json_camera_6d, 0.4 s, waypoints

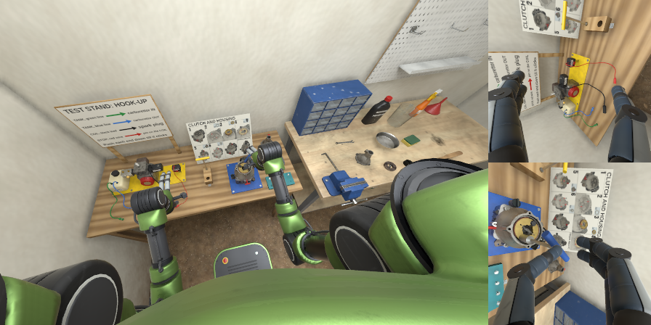R 23 -38 843, -43 -26 86, -31 -86 -42, 21, tips 0 -20 145, 12 19 147, -12 19 147. L -328 119 734, -21 -28 94, 18 93 32, 126, tips 0 75 145, 12 -74 147, -12 -74 147. Base. Head -12 58. Camera 1834, 0 -53 -85
{"right": {"position": [0.023, -0.038, 0.843], "rotation": [-0.848, 0.446, -0.286, -0.309, -0.855, -0.416], "gripper": 0.021, "thumb": [0.000, -0.020, 0.145], "index": [0.012, 0.019, 0.147], "middle": [-0.012, 0.019, 0.147]}, "left": {"position": [-0.328, 0.119, 0.734], "rotation": [0.962, -0.232, 0.143, 0.177, 0.930, 0.322], "gripper": 0.126, "thumb": [0.000, 0.075, 0.145], "index": [0.012, -0.074, 0.147], "middle": [-0.012, -0.074, 0.147]}, "base": [0.000, 0.000, 0.000], "head": [-0.208, 1.014]}

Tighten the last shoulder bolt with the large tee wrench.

{"right": {"position": [0.030, -0.038, 0.842], "rotation": [-0.582, 0.689, -0.431, -0.477, -0.719, -0.505], "gripper": 0.021, "thumb": [0.000, -0.020, 0.145], "index": [0.012, 0.019, 0.147], "middle": [-0.012, 0.019, 0.146]}, "left": {"position": [-0.328, 0.119, 0.735], "rotation": [0.962, -0.232, 0.144, 0.177, 0.930, 0.322], "gripper": 0.126, "thumb": [0.000, 0.075, 0.145], "index": [0.012, -0.074, 0.147], "middle": [-0.012, -0.074, 0.147]}, "base": [0.000, 0.000, 0.000], "head": [-0.208, 1.014]}
